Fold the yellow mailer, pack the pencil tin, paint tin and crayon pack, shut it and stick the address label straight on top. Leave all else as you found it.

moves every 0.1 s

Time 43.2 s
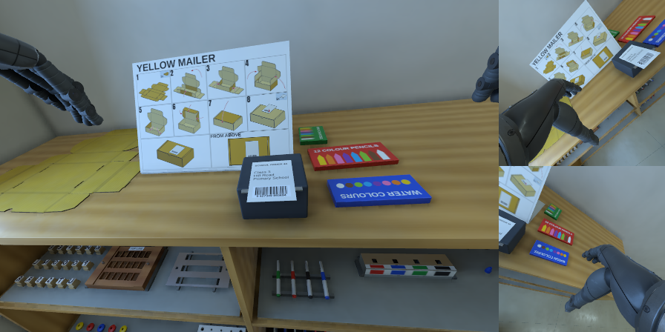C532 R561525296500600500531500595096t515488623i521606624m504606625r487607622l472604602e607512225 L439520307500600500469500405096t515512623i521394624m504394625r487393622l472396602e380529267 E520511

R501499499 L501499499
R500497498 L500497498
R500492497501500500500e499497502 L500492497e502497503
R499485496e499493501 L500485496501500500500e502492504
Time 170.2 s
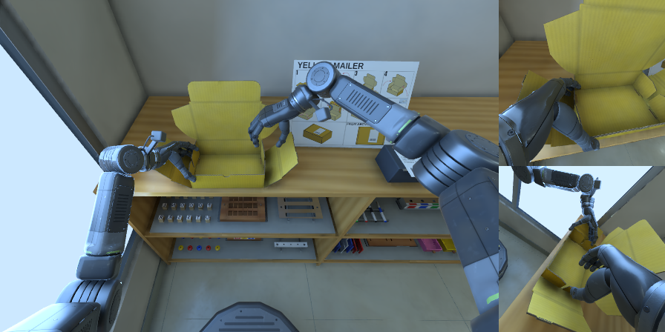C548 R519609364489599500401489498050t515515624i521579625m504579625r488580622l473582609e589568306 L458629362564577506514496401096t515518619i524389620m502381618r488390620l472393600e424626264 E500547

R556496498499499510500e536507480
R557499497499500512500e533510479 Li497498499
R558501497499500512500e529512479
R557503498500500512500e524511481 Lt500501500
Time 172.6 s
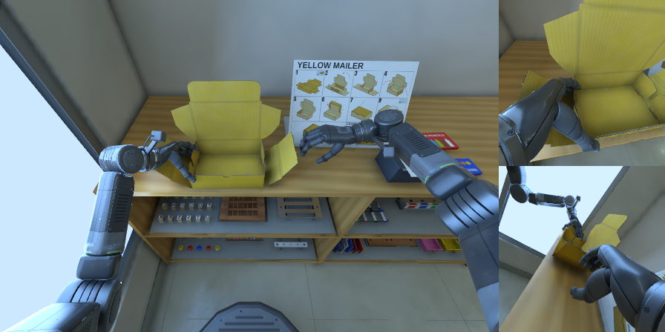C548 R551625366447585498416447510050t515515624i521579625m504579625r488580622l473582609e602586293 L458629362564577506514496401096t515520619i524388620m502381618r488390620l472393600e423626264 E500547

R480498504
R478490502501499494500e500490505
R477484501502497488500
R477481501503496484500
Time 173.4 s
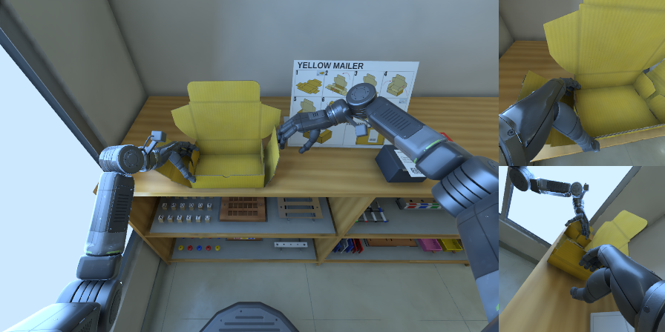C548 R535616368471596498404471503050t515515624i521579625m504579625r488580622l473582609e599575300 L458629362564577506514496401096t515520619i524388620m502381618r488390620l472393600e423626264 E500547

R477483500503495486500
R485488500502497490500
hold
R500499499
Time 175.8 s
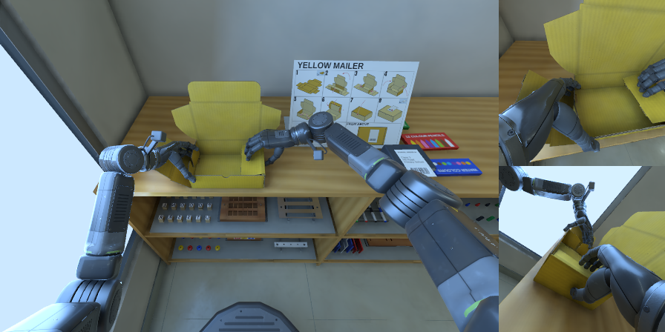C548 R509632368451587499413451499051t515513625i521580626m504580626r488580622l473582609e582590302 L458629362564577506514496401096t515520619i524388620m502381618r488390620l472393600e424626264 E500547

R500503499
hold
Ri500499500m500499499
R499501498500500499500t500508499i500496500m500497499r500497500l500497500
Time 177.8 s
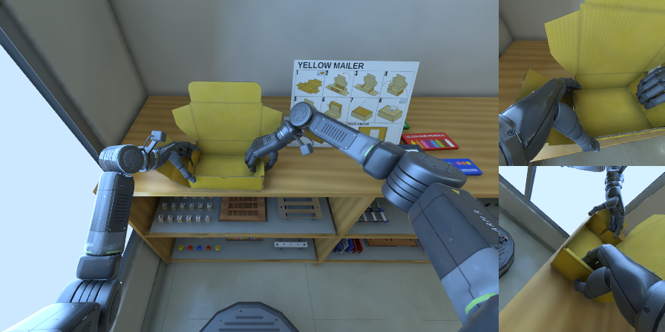C548 R512637363493600499401493489023t515532623i520570625m504569625r488571622l472568609e580580306 L458629361564577505514495401096t515520619i524388620m502381618r488390620l472393600e424626264 E500547

R503500499t501510498i500489498m500495499
R503500499t501510497r500498500
R504500499t501512497i500487498m500494499r500498499l500498500
R504501499t501513496i500487497m500494499r500498499e502497501
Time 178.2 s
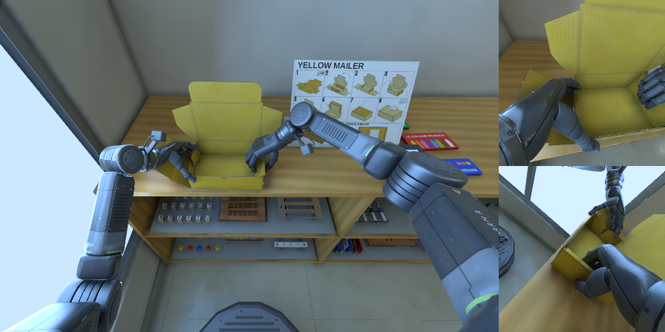C548 R513637363493600499401493489020t515533623i521569625m504567625r488568621l472566609e581580306 L458629361564577505514495401096t515520619i524388620m502381619r488390620l472393600e424626264 E500547

Rt501514495i500486496m500493498r500498500
R504502500t502515495i500485496
R504503499t502516495r500499500
R503504499t502517494i500484496m500492498r500498500
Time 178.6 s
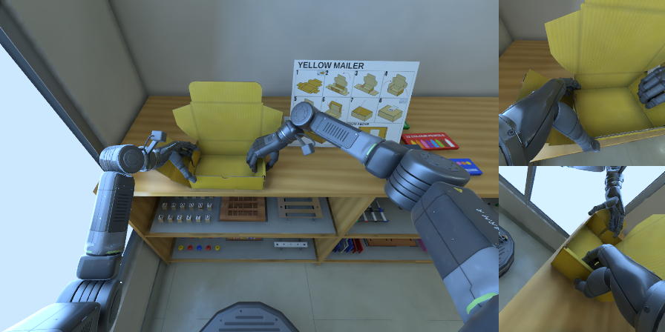C548 R513637363492600499401492489019t516533623i521569625m504567625r488566621l472565609e581579306 L458629361564577505513495401096t515520619i524388620m502381619r488390620l472393600e424626264 E500547

R503505499t502518493i499483495m500492497
R503506499
R504507499t502520492i499482494m500491497r500497499
R504507499
Rt502522491i500481494
hold
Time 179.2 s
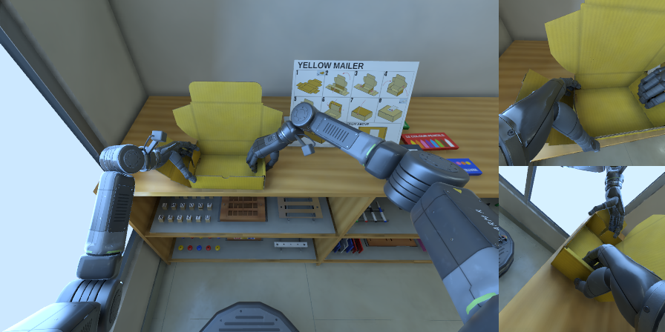C548 R513637364492600499401492489019t515534623i520568625m504567625r488565621l472565609e581580306 L458629362564577505513495401096t515520619i524388620m502381619r488390620l472393600e424626265 E500547

Rt503524490i500480494m500490497
hold
Rt503525489i500479493
Rt503526488m501490496
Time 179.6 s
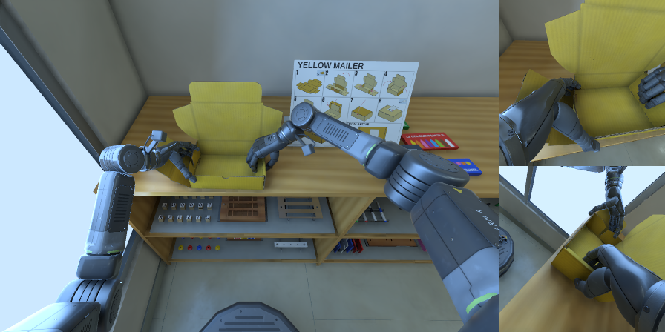C548 R513637364492600499401492489018t516534623i521568625m504567625r488565621l472565609e581580306 L458629362564577505513495401096t515520619i524388620m502381619r488390620l472393600e424626265 E500547

Rt503527488i499478493m501489496
R504508499
Rt503529487i499477492r500497499
hold
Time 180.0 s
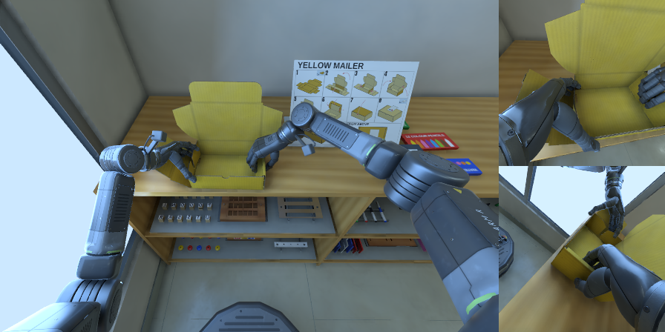C548 R513637364492600499401492489018t516535623i520568625m504567625r488564621l472565609e581580306 L458629362564577505513495401096t515520619i524388620m502381619r488390620l472393600e424626265 E500547

R504509499t504530485i500476491m500488495
hold
Rt504532484i499475491
hold
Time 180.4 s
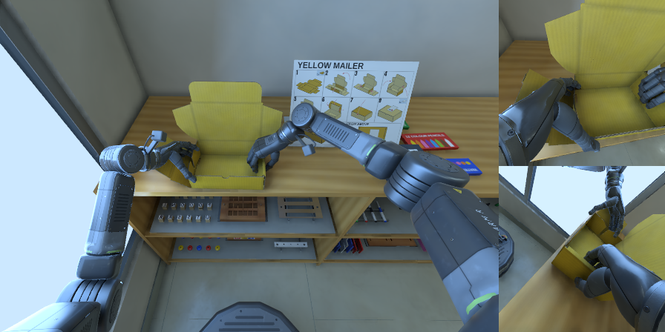C548 R513638364492600499401492489014t515537622i521566624m504564623r488563620l472565609e581580306 L458629362564577505514495401096t515520619i524388620m502381619r488390620l472393600e424626265 E500547

Rt504531484i499476492r500497500
Rt505532483i500476491m501489497l501497500
hold
Rt504527486i501479492m500492498r500497500l500497500
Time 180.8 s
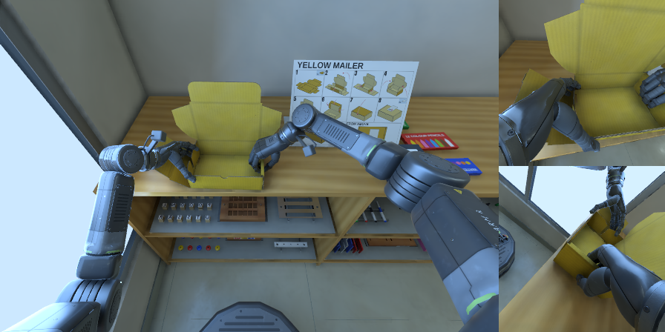C548 R514638364492600499401492489003t515543620i519561623m505560623r488560620l473562609e581580306 L458629362564577505514495401096t515520619i524388620m502381618r488390620l472393600e424626265 E500547

hold
hold
Rt502527485i496477490m500491497r500497499
R500506497500499499500
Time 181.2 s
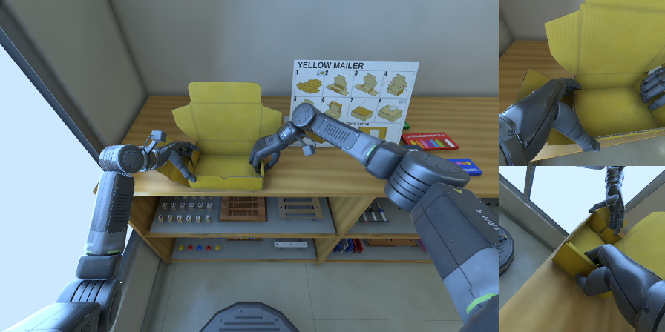C548 R514638364492600499401492490003t519542621i527561624m504559623r488558620l472561609e581580306 L458629361564577505514495401096t515520619i524388620m502381619r488390620l472393600e424626264 E500547

hold
Ri490477489 L500498499t500495501i497500500m502505502
L497489498t500480505i497507503m502509503
L494480497500501500500t500464505i497516504m502514503
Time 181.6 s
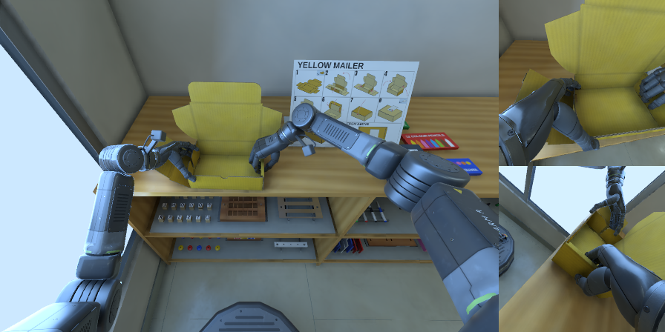C548 R514638364493600499401493489002t518542621i523561624m503559624r487557620l472561609e581580306 L457628361564577505514495401096t515515620i523390621m502383619r488390620l472393600e423625265 E500547

L491473498503505500500t502455502i497521504m502516503
L490474499505509501500t502466499i499516502
Rt502529484i499474488m502489495r501498500l500497500 L489475500507513502500t501474500i499515504m500512504r499505502l500504502
R501505498 L490476499508516503500t502473491i500526499m500525502r499511502l500508504
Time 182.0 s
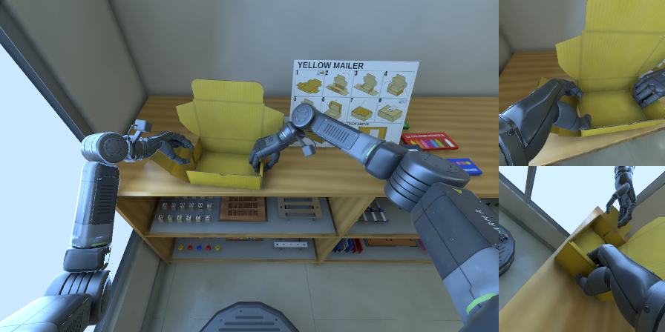C548 R514638364493600499401493489002t517542620i521561624m504558624r488557620l472560609e581580306 L454618361563578503503501400048t516469624i520413626m504400623r488391620l472394601e418622268 E500547

R501503497 L489476499510517503500t499522501i501502499m500506502r500502501l500503502
R502502497r500497499 L492482499508513502500i501491498m500503500r500504500l500503502
L496490499t498529503i500490500m501500500r500507500l500504502
Rt501529485 Lt499508500i500501500m500508500r500520501l501518506
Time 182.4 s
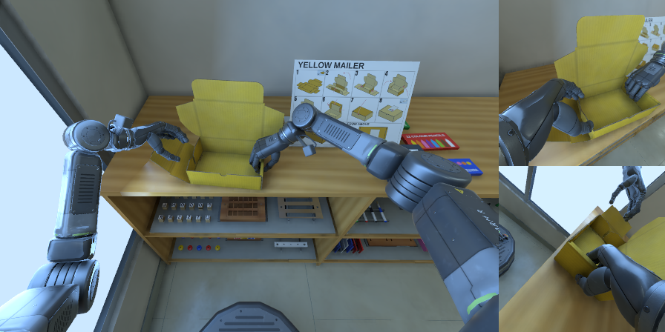C548 R514638363493600499401493489002t517542621i522561625m505558624r488556620l472558609e582580305 L450612360561579500485511402059t515487625i521415625m504411625r487399622l472400605e414618271 E500547

Lt500503500i500501500m500504500r500514500l500511504
R501499499500500500500 Lt500502500r500509499l500508502
hold
Lr500501500l500501500
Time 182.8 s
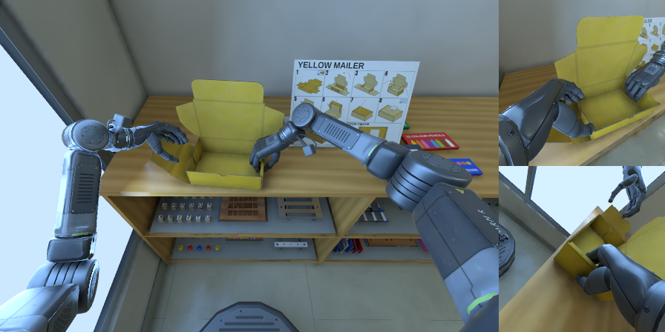C548 R514638363493600499401493489003t517542621i522561625m505559624r488556620l472558609e582580306 L450612360561579500486511402060t515490624i521416625m504415625r487415621l472414609e413618271 E500547

hold
hold
R506500497 L498494498503504501500
R512501494 L496489498505509502500
R516501493 L495486497506511502500
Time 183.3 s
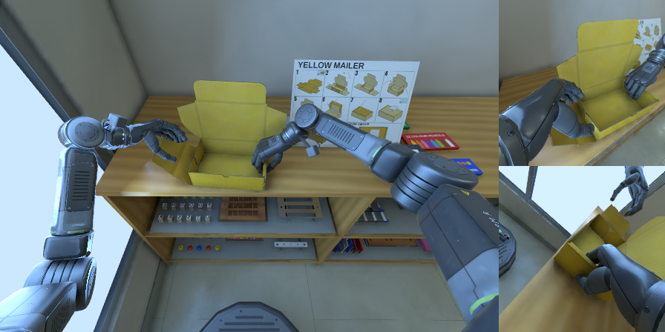C548 R516638362493600499401493489003t517542621i522561625m505559624r488556620l472558609e584580305 L449610360560580499480514403060t515490624i521416625m504415625r487415622l472413609e412617271 E500547

R517502493500499500500i498473488r501496498 L495486497507512502500
R523502493 L494487497508513502500
R528502491500499500500t500528485 L493488498509515503500
R532502491500499500500 L494491498509517503500
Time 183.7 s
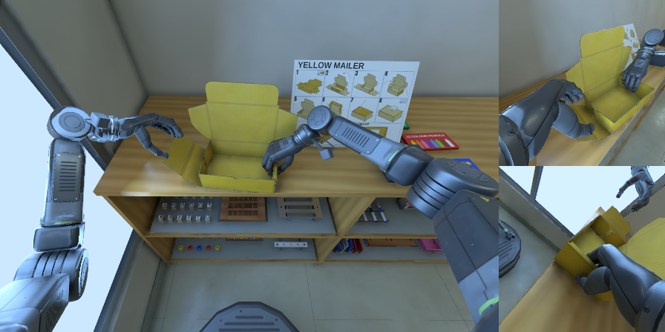C548 R524638360493600499401493488002t517542621i521561625m505558624r489556620l472558609e591580302 L447605359557582497462523410060t515490624i521416625m504415625r487415622l472413609e409613274 E500547

R532502491 L496494498510517503500
R533502491500499500500e521498489 L497498497510517503500
R532502491e521497489 L497501496510517504500
R532502491e520497489 L497502496510517504500
